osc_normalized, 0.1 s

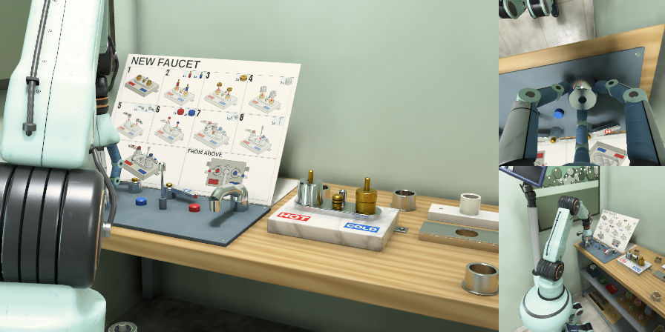R 369 347 33, 0 -1 -100, 53 85 -1, 44, tips 0 -29 147, 27 16 146, -25 15 146. Base. Camera -411 -476 387, 82 51 -26, 53 -85 1

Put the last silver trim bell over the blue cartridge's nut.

[0.000, 0.000, 0.003, 0.000, 0.000, 0.000, 0.61, 0.000, 0.013, -0.007, -0.016, -0.007, -0.010, 0.016, -0.007, -0.010, 0.000, 0.000, 0.000]
